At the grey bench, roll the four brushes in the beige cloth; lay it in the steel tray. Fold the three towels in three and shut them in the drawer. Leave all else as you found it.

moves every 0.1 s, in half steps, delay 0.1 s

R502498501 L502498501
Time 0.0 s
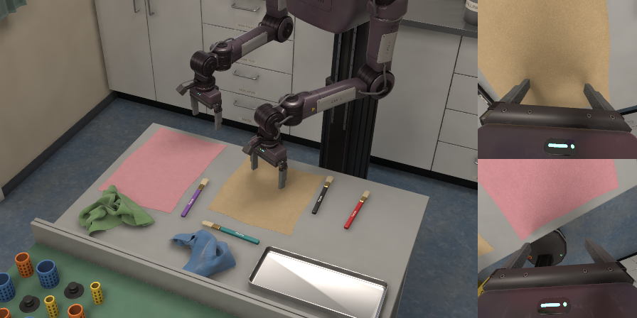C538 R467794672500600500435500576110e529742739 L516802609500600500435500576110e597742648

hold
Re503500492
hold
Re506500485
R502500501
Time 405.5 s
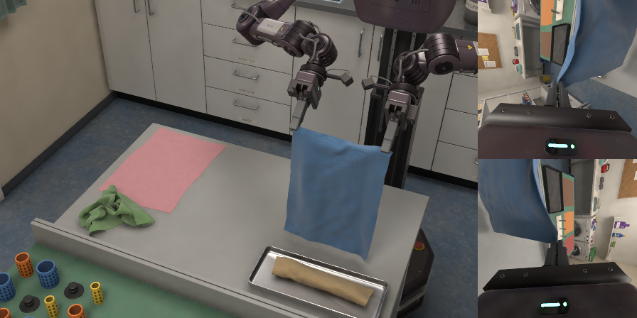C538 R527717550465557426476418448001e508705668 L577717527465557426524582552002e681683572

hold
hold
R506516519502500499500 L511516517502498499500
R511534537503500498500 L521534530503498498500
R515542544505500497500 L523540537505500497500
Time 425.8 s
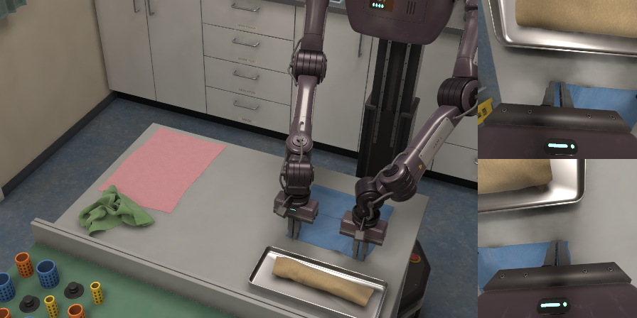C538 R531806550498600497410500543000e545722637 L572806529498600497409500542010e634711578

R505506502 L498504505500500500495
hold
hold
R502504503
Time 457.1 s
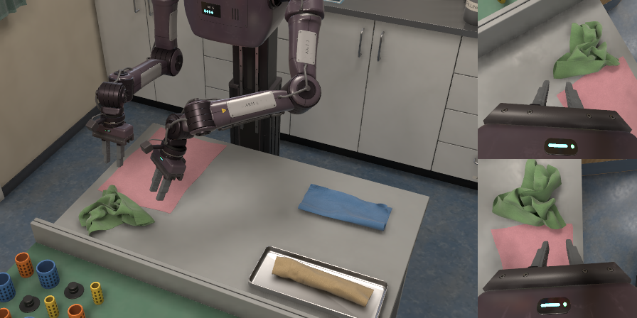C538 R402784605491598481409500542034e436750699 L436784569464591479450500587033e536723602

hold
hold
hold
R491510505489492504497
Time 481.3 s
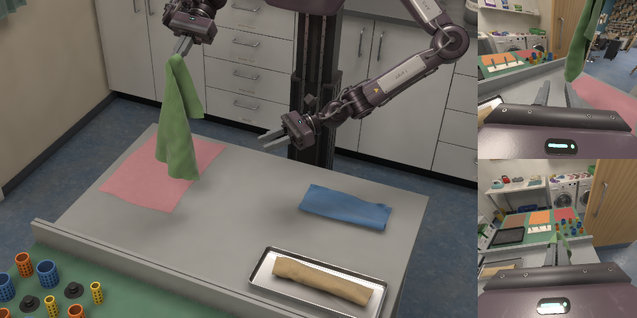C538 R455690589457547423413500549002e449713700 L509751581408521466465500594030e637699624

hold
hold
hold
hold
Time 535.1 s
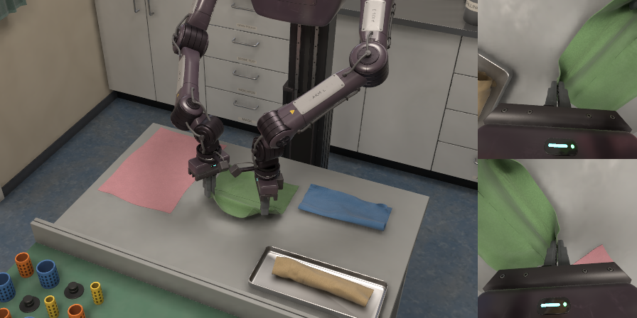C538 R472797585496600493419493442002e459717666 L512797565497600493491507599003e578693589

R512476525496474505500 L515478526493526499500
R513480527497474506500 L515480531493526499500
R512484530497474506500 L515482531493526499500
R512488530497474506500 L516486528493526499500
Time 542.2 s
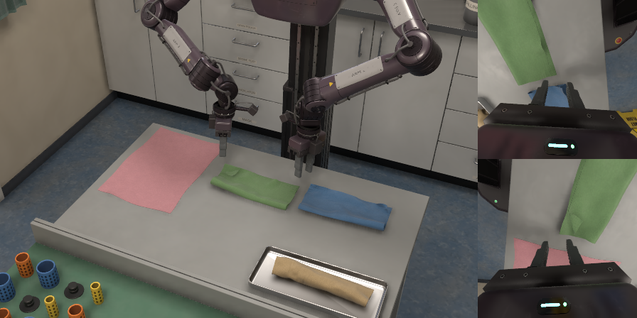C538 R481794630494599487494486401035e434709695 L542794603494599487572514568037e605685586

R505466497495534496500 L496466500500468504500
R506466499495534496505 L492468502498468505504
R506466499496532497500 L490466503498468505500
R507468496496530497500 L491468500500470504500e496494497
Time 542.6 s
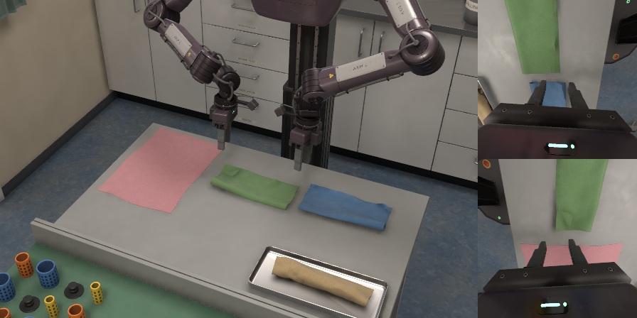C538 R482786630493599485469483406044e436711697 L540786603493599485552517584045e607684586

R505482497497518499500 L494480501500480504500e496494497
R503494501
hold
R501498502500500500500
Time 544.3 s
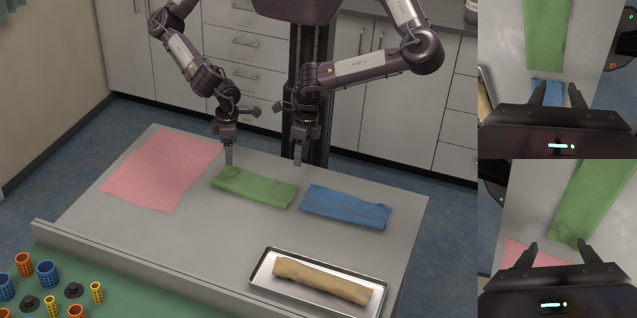C538 R485792621499600494511494401086e440712684 L539783603492598484541518589045e607684586

R503522498505470502500
R503522501504478500500
R501522502502486499500
R499526503
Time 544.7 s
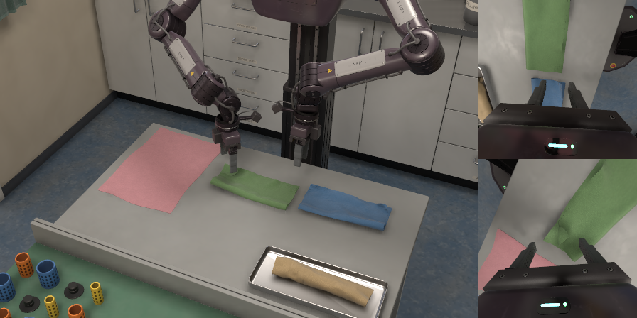C538 R486796620499600498529498404088e441712680 L539783603492598484541518589045e607684586

R499528503500498500503
R501530502
R501528502
R501516502
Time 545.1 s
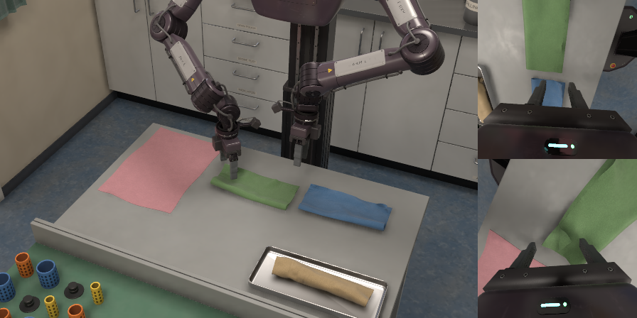C538 R486804620500600498532499405088e442713680 L539783603492598484541518589045e607684586

R501504502
hold
hold
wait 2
R498498508
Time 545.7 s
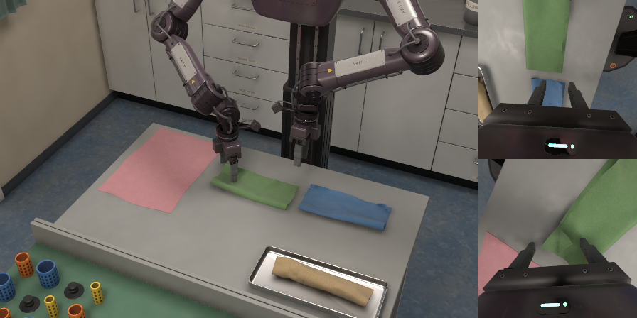C538 R486805620500600498532498405091e443713680 L539783603492598484541518589045e607684586

R496498514
R495500516
R497498515
R495498516
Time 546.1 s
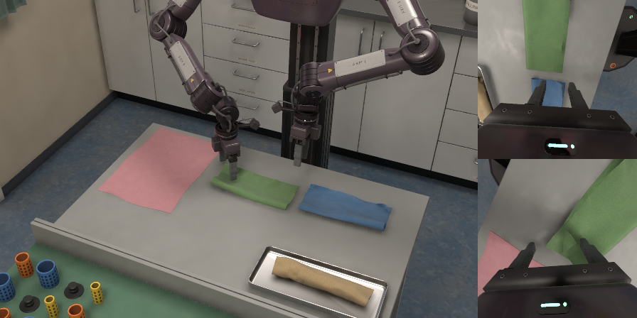C538 R485805622500600498532498405091e442713682 L539783603492598484541518589045e607684586

R494500515
R497500515
R496498514
R496498509
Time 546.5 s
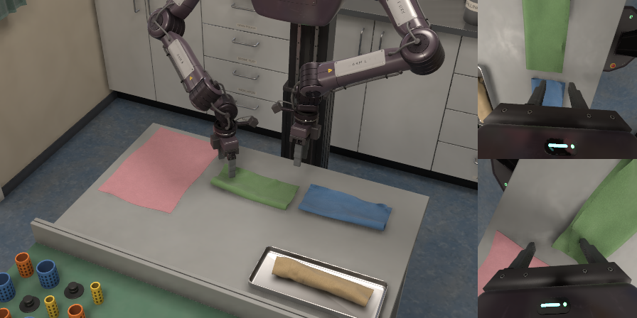C538 R484805625500600498532498405091e440712684 L539783603492598484541518589045e607684586

hold
hold
R499498507501500502500
R499498514
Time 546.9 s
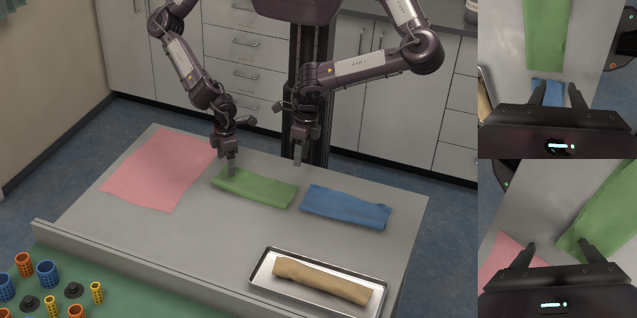C538 R483805626500600498532499405091e440712685 L539783603492598484541518589045e607684586

R496498518
R495498519
R495498519
R495498519
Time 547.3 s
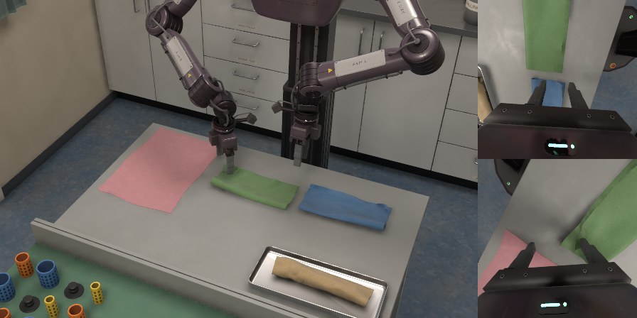C538 R483804629499600499532499405091e438712687 L539783603492598484541518589045e607684586

R493498520
R494498522
R493498524
R491498525
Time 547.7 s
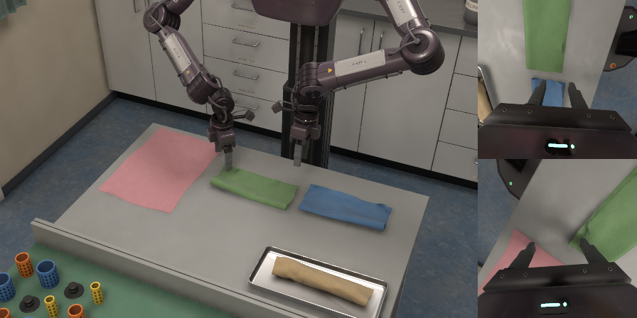C538 R481804634499600499532499405091e436711690 L539783603492598484541518589045e607684586

R493500524
R494500522500500500496
R495496519498504501500
R495490516497510502486
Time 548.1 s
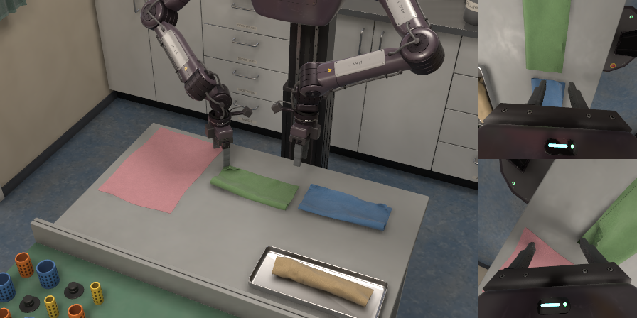C538 R479804638499600499532499405091e434709694 L539783603492598484541518589045e607684586

R498476513494518501500
R498464508492526502489
R498458505490530503500
R500458504490532503494
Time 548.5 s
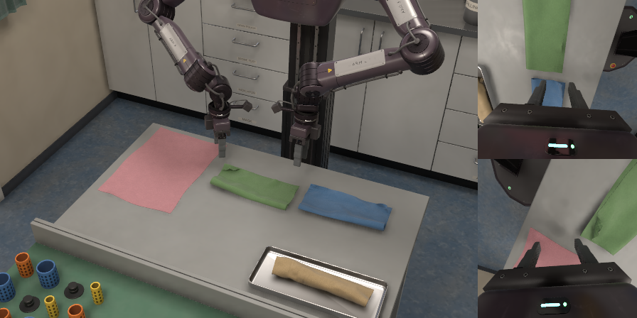C538 R478798640497600494517494402068e432707699 L539783603492598484541518589045e607684586

R500462500491532500500
R501466497495530498494
R503470494495530498500
R502472487495532498494
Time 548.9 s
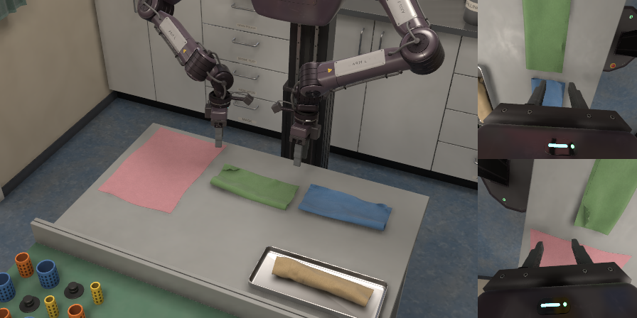C538 R478790640495599489493489401056e431706703 L539783603492598484541518589045e607684586

R501474486494532497500
R502476483494532497493
R503478480495532498500
R504480479495530498500
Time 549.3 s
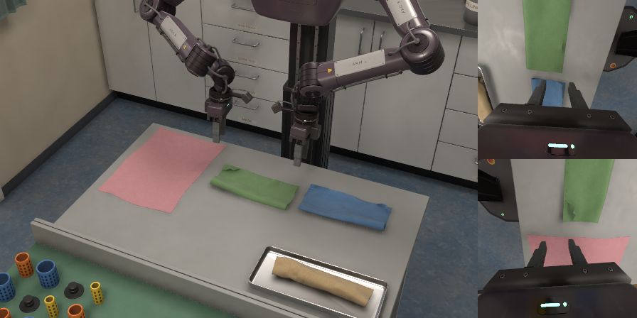C538 R479785636494599486469484406043e432707703 L539783603492598484541518589045e607684586

R502488487497518499500
R501496497
hold
hold
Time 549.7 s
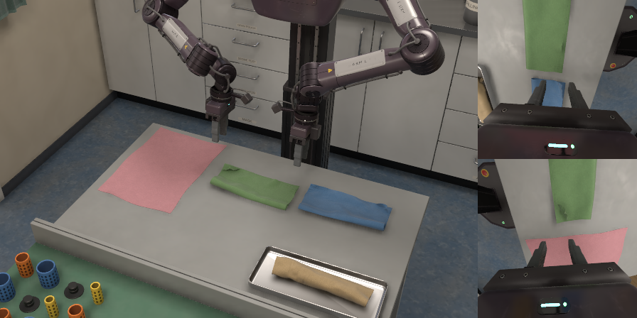C538 R479783634493599485458483411043e434709701 L539783603492598484541518589045e607684586

R505506493503486501505
R509514483504472500509
R512518480507468501500
R512518480507468501513
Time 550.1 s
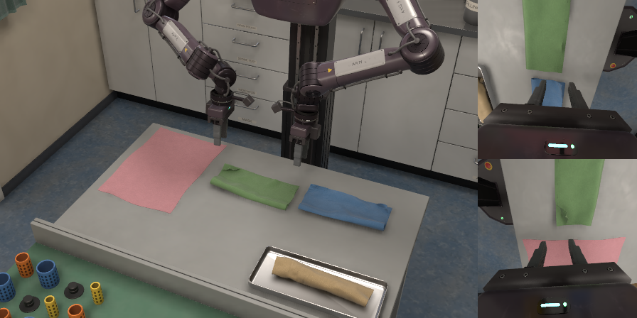C538 R480785631494599487471486405044e435710699 L539783603492598484541518589045e607684586

R512518480507468501500
R511518483506468499504
R511516483506468499500
R511516483507468501504
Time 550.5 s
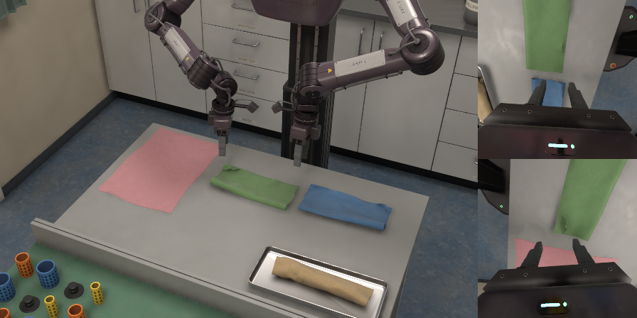C538 R482789627497600491495491401060e437711692 L539783603492598484541518589045e607684586

R512516480505468502500
R510518481505468502505
R510518481506468499500
R510516481506470499500
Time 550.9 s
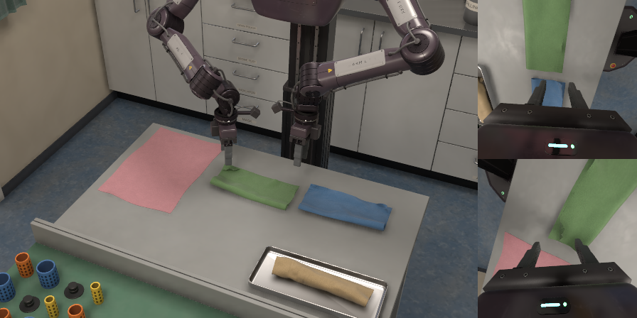C538 R484793622498600496519496402069e440712684 L539783603492598484541518589045e607684586

R507520487504478500500
R504526495
R501530502500498500500
R500528504
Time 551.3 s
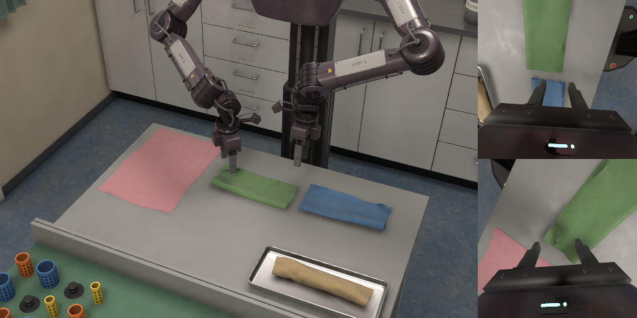C538 R486799619499600499532499405069e442712679 L539783603492598484541518589045e607684586

R500528504
R500526504
R498514508
R494504515
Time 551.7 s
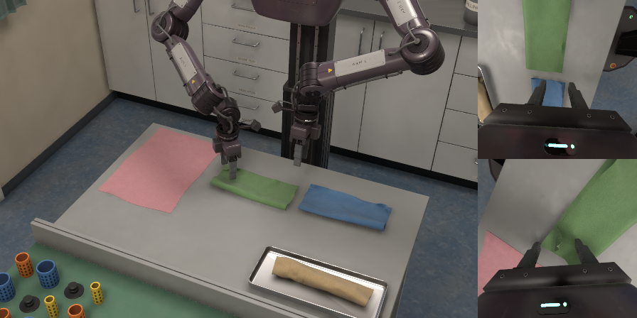C538 R486804620499600499532499405069e443713680 L539783603492598484541518589045e607684586

R495500519
R495498519
R495498519
R495500519
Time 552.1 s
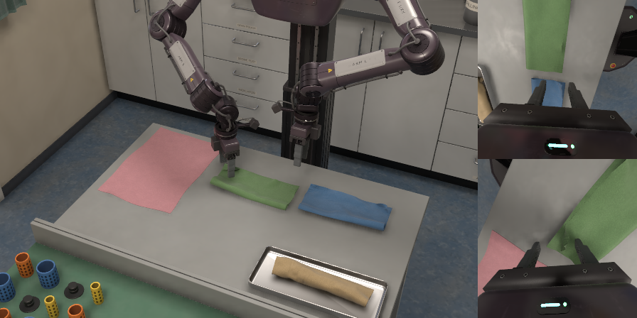C538 R484805623499600498532499405069e441713682 L539783603492598484541518589045e607684586

R496500518
R495498519
R495498519
R495498519
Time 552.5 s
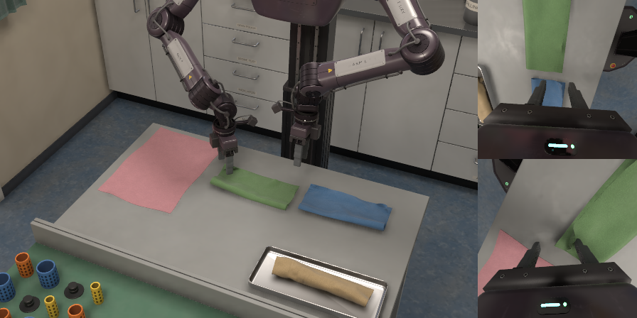C538 R483805627499600498532499405069e440712686 L539783603492598484541518589045e607684586

R495500519
R495500519
R495500519
R495498516
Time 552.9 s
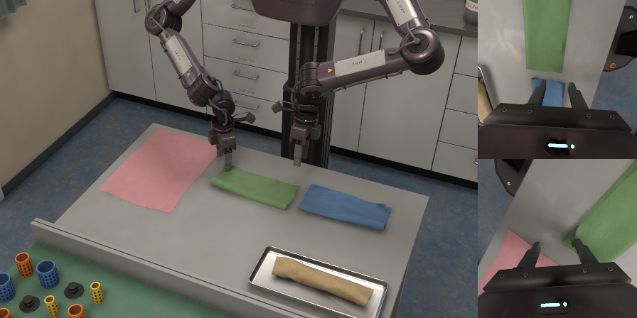C538 R482805631499600498532499405069e438711689 L539783603492598484541518589045e607684586

R499498510
hold
hold
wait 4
R496498509
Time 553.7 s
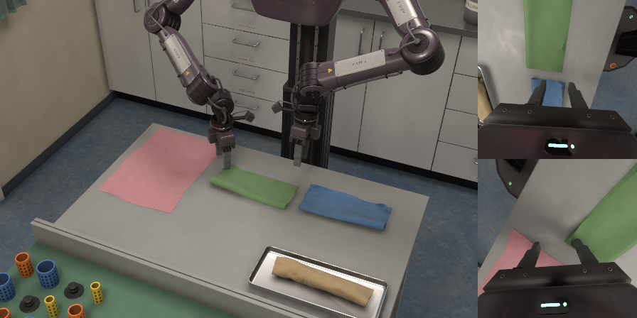C538 R481805632499600498532499405070e437711690 L539783603492598484541518589045e607684586

R494498517
R493498520500498500500
R496494518500500500497
R496490514497506502500
